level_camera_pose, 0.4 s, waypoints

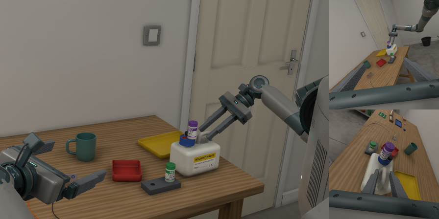R 194 579 1444, -72 64 -26, -55 -30 78, 36. L -164 421 834, 36 22 91, 88 25 -41, 128. Camera 1517, 2 33 94, 100 -7 0
R548645611428564474445470578036 L459605458536522591588525459128

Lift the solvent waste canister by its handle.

R547646611428564474445471579036
